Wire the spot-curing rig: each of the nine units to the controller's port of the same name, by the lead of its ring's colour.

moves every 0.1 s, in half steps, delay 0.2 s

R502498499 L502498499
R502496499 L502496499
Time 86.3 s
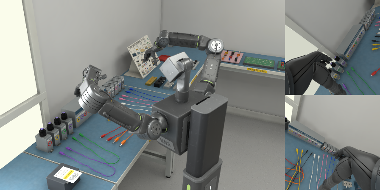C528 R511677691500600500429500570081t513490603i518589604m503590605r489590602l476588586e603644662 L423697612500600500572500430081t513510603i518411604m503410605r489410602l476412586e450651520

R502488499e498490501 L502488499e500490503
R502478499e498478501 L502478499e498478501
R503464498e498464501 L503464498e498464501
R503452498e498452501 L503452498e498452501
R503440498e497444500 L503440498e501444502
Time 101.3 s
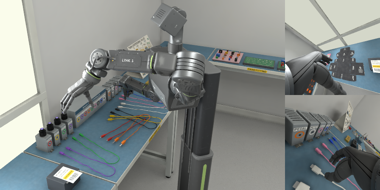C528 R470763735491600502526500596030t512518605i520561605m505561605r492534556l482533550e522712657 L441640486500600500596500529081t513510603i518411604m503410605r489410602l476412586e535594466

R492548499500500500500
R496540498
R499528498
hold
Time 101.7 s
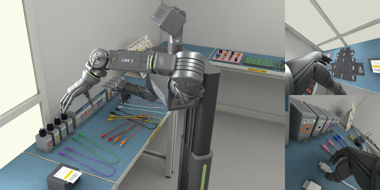C528 R466772735491600502526500596030t512518605i520561605m505561605r492534556l482533550e516712657 L441640486500600500596500529081t513510603i518411604m503410605r489410602l476412586e535594466

hold
Rt500504500i500497500m500497500
Rt500507500i500495500m500496500
Ri500495500
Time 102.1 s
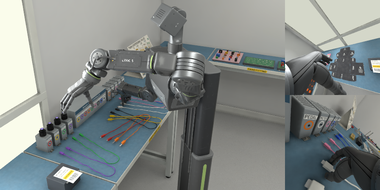C528 R466774735491600503526500596030t512518605i520561605m505561605r492534556l482533550e515712657 L441640486500600500596500529081t513510603i518411604m503410605r489410602l476412586e535594466

Rt500506500i500495500m500495500
Rt500505500i500495500m500495500
Rt500506500i500495500m500495500
Rt500501500i500499500m500495500
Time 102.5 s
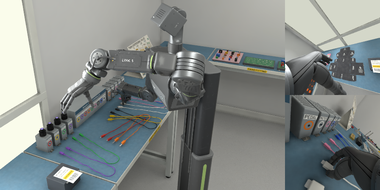C528 R466774735492600503526500597018t512526605i520554605m505558605r492534556l482533550e515712657 L441641486500600500596500529081t513510603i518411604m503410605r489410602l476412586e535594466

Rm500495500
Rm500495500
Rm500494499
Rt501503499i500498499m500498499
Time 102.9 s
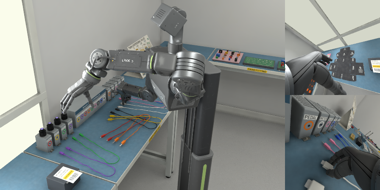C528 R466774735492600503526500597016t512526605i520554606m506555606r492534556l482533550e515712657 L441641486500600500596500529081t513510603i518411604m503410605r489410602l476412586e535594466

Rt501512496i499495498m499496498r500500499
R502502499t502519493i499491497m499493497r500500497l500500498
Rt502523491i498489497m499489496e504498505
Rl501500498
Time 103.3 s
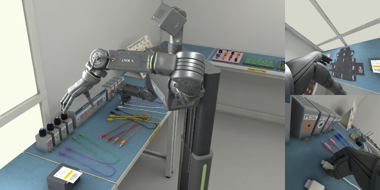C528 R466774735492600503526500597013t512528605i520553605m505554605r492534555l482533550e515712657 L441641486500600500596500529081t513510603i518411604m503410605r489410602l476412586e535594466

Rt503521492i498488496r500500498l501500498
Rr500500498
Rr500500498l500500498
hold
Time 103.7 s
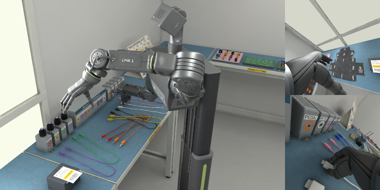C528 R466774735491600503526500597012t512529604i519553606m505554605r492534552l483533547e515712658 L441640486500600500596500529081t513510603i518411604m503410605r489410602l476412586e535594466

Rr500500498l500500498
hold
R504498499
R503482498r500501498l500501499
R502462499
R502442499500502500500
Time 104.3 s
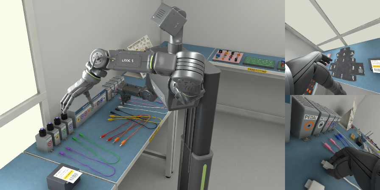C528 R466774735492600503526500597012t512529604i519553605m505553605r492534550l482533544e515712658 L441641486500600500596500529081t513510603i518411604m503410605r489410602l476412586e535594466

R499428498
R491420489500506500500
R481420479500510500500t502521492r500501499l500501499
R461440459500516500500
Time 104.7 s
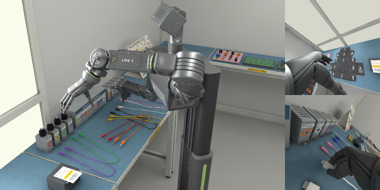C528 R466766735492600503527500596012t512529604i519553605m505553605r492534548l482534544e517712658 L441640486500600500596500529081t513510603i518411604m503410605r489410602l476412586e535594466

R447466445500522500500e441516460
R446490443500520500500e427518448
R456504453500516500500e427514445
R471506469500510500500e446508456
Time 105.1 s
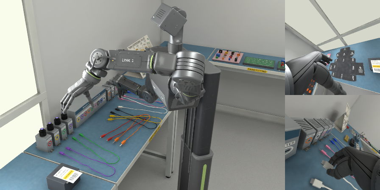C528 R460757729492600503535500594012t512528604i519552605m505553605r492535547l482535543e514713655 L441640486500600500596500529081t513510603i518411604m503410605r489410602l476412586e535594466

R485506484500506500500e461504469
Re473502478
hold
Re481502485
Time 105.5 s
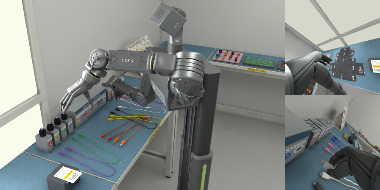C528 R455758724492600504541500591012t512528604i519552605m505553605r492535547l482535543e505715648 L441641486500600500596500529081t513510603i518411604m503410605r489410602l476412586e535594466

hold
hold
hold
hold
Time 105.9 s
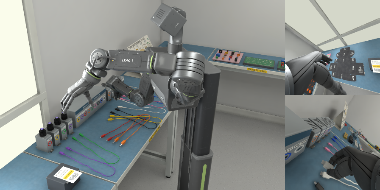C528 R455758724492600504541500591012t512528604i519552605m505553605r492535547l482535543e502715645 L441640486500600500596500529081t513510603i518411604m503410605r489410602l476412586e535594466

R480506510502502499500e456490496
R456514519500506497500e422478500
R429522529502508496500e393462515
R416524532502508496500e396452535
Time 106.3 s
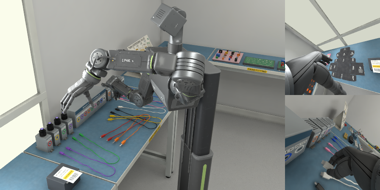C528 R454759724492600504541499591012t512528604i519552605m505553605r492535547l482535543e501715645 L442640486500600500596500529081t513510603i518411604m503410605r489410602l476412586e535594466

R423518531502506496500
R440510526
R459502519
R473498514
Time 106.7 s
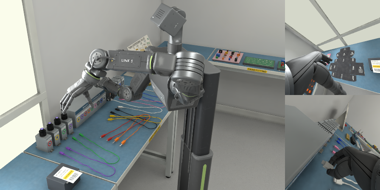C528 R442763729495600505545498589012t512528604i519552605m505553605r492535547l482535543e485709648 L441641486500600500596500529081t513510603i518411604m503410605r489410602l476412586e535594466

R482496506
R485498504
R490498500
hold
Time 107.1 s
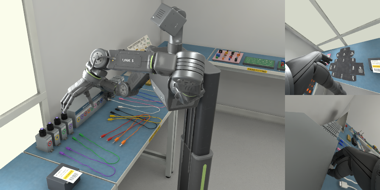C528 R437763731495600505545497589012t512528604i519552605m505553605r492535547l482535543e480705653 L441640486500600500596500529081t513510603i518411604m503410605r489410602l476412586e535594466

hold
hold
hold
Rt505531484i498482492m499483491l500500501
Rt509543470i497475487m499476485
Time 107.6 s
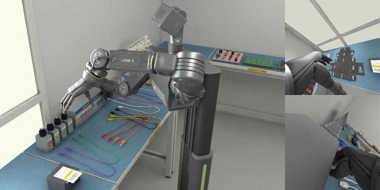C528 R437763731495600505546497589012t511529604i519552605m505553605r492535547l482535543e479704654 L442640486500600500596500529081t513510603i518411604m503410605r489410602l476412586e535594466

R496498501t509544469i497474487r499501500
R494498502
R490498503l500500499
R490500503
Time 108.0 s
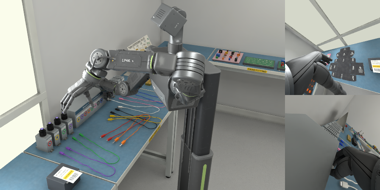C528 R437763731495600505546497589010t510530604i519552605m504553605r492536547l482535543e479704654 L441640486500600500596500529081t513510603i518411604m503410605r489410602l476412586e535594466

R490500503
hold
hold
hold
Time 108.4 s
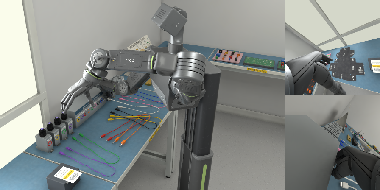C528 R436763732496600505546497589010t509530604i519552605m504553605r491536547l481535543e478703654 L442640486500600500596500529081t513510603i518411604m503410605r489410602l476412586e535594466

R492502499
R489502499
R485502497
R482502499
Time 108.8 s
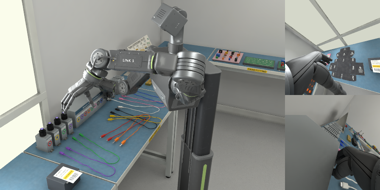C528 R436763732496600505546497589010t509530604i519552605m504553605r491536547l481535543e478703655 L442640486500600500596500529081t513510603i518411604m503410605r489410602l476412586e535594466

R479502499t511543468i497474487m500476486r500500499
R477502500
R474502500
R476502501
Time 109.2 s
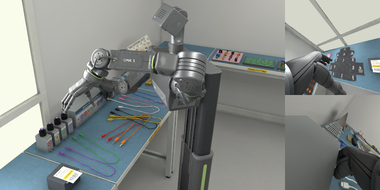C528 R435763732496600505546497589010t508531603i519553606m504554605r491536547l481535542e477702655 L442640486500600500596500529081t513510603i518411604m503410605r489410602l476412586e535594466

hold
hold
hold
hold
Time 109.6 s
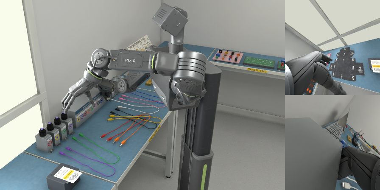C528 R434763732496600506546497589010t504533602i520554606m504555605r491536547l481535542e476700656 L442640486500600500596500529081t513510603i518411604m503410605r489410602l476412586e535594466

R494500495
R499500496
R502500496
R505500496
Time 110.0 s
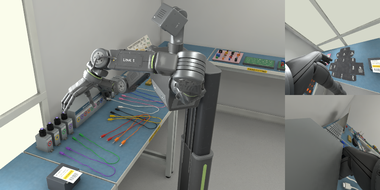C528 R433763732495600506546497589010t505532602i520554606m504555606r491536547l481535542e476700656 L442640486500600500596500529081t513510603i518411604m503410605r489410602l476412586e535594466

R508500497
R509500498
hold
hold
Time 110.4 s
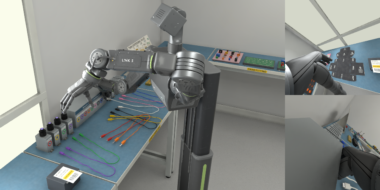C528 R434763732495600506546497589010t506532603i521554606m504555605r491536547l481535542e477701655 L441641486500600500596500529081t513510603i518411604m503410605r489410602l476412586e535594466

hold
Rt510534480i496480491m500480490
Rt503513496i499493498m500493498
Rt500499500i500501500m500501500
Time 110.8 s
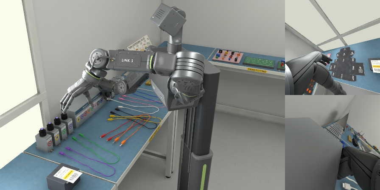C528 R434763732495600506545497589010t506532603i521553606m504555605r491536547l481535542e477702655 L441640486500600500596500529081t513510603i518411604m503410605r489410602l476412586e535594466

Ri500501500
R506498498t500499500i500502500m500502500
Rt500499500i500502500m500502500
Rt501494500i499505500m500505500r500499501l500500501
